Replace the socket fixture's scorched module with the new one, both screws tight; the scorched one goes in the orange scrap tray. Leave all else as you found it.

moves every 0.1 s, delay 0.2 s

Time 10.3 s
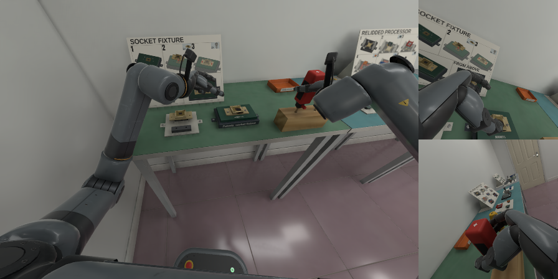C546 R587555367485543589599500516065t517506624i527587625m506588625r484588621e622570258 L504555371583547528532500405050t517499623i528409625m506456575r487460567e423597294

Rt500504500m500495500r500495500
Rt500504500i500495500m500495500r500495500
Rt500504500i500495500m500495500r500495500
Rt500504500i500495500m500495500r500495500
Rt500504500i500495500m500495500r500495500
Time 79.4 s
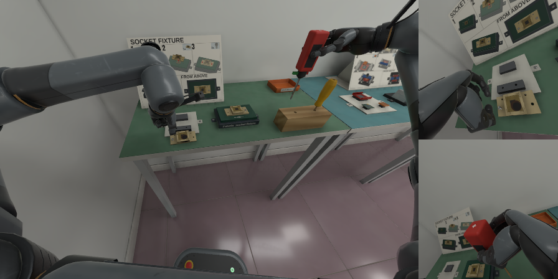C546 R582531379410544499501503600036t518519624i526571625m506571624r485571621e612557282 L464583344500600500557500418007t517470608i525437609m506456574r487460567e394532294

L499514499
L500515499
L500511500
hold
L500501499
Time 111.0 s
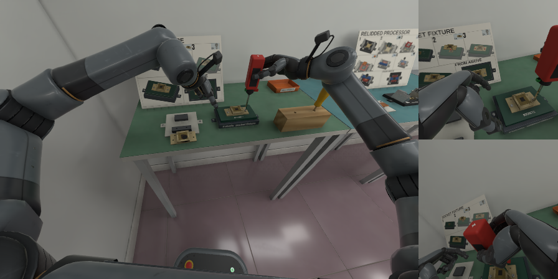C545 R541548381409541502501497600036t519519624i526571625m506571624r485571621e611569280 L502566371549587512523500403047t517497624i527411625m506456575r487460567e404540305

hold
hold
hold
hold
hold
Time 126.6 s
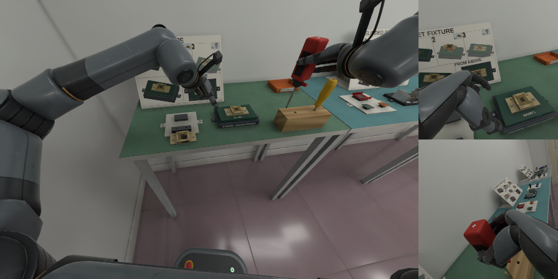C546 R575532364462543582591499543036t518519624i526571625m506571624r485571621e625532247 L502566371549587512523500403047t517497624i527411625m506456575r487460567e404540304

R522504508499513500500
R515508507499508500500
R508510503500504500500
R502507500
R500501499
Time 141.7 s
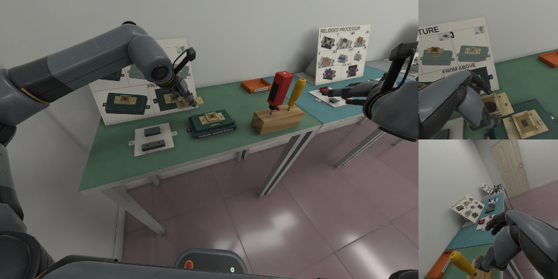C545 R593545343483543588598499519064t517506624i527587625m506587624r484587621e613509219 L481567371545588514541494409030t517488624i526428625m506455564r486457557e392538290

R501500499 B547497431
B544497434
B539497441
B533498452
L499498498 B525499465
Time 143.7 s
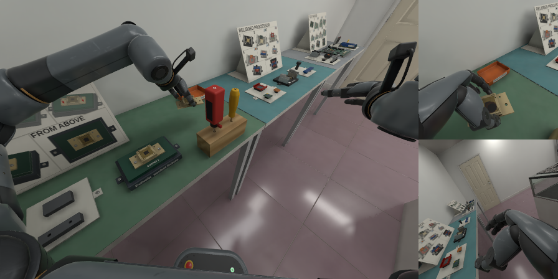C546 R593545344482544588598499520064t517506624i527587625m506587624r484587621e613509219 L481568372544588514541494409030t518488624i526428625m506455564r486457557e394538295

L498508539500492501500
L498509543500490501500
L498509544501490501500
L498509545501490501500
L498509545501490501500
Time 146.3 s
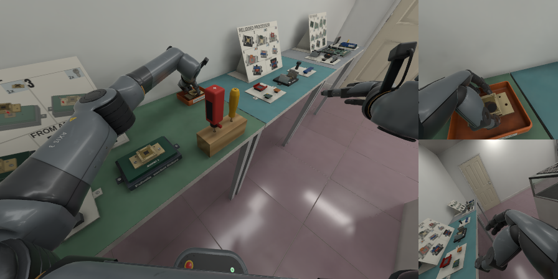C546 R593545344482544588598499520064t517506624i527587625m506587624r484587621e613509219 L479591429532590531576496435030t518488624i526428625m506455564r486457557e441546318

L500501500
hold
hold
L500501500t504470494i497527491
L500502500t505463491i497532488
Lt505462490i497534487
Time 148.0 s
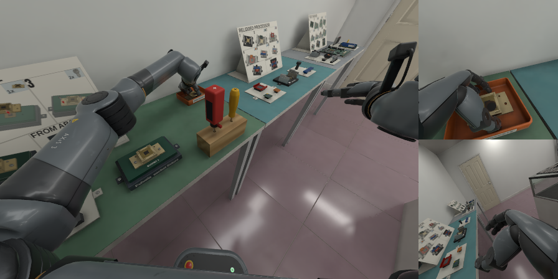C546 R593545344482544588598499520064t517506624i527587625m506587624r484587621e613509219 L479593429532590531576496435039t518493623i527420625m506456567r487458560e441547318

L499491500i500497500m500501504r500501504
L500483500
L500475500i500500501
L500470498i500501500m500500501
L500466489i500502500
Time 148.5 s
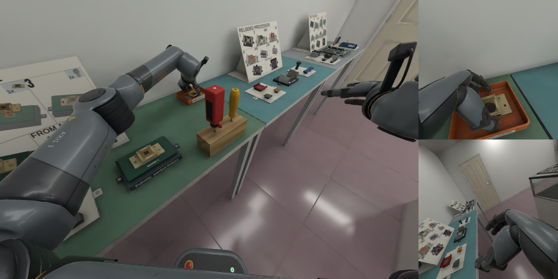C546 R593545344482544588598499520064t517506624i527587625m506587624r484587621e613509219 L479588429532590531576496435037t517490623i527416625m506457574r487459566e441546318

L499465480
L497468471
L497474466
L498482471
L499488479
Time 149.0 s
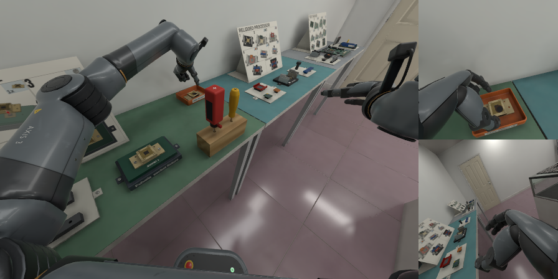C546 R593545344482544588598499520064t517506624i527587625m506587624r484587621e613509219 L478570419532589532576496435036t517490623i527418625m506456575r487459566e431538316

L500494489
hold
hold
hold
hold
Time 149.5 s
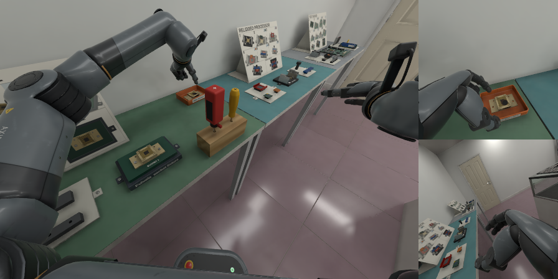C546 R593545344482544588598499520064t517506624i527587625m506587624r484587621e613509219 L478566411532589532576496435036t517490623i527418625m506456575r487459566e422535313

hold
hold
hold
hold
hold
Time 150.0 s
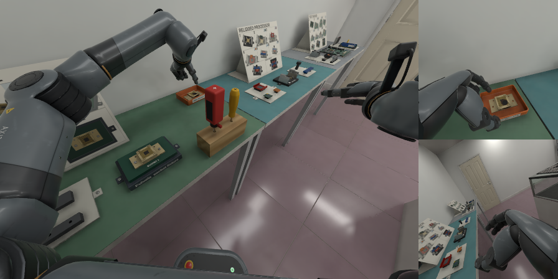C546 R593545344482544588598499520064t517506624i527587625m506587624r484587621e613509219 L478566411532590531576496435036t517490623i527418625m506456575r487459566e423535313

hold
hold
hold
hold
hold
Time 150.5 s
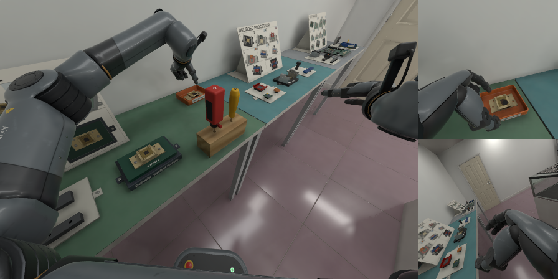C546 R593545344482544588598499520064t517506624i527587625m506587624r484587621e613509219 L478566411532590531576496435036t517490623i527418625m506456575r487459566e423535313

done
